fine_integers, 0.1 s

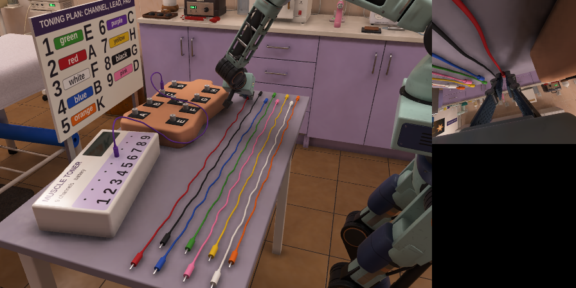R 596 -247 30, 9 -80 -59, 99 11 0, 11. Base. Camera 133 965 549, 38 -78 -49, -90 -44 -1
59649,-24732,2982,15457,17278,-7860,1053,0,0,0

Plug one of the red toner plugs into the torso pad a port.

59560,-24122,6660,16746,17290,-7698,564,-13,8,1
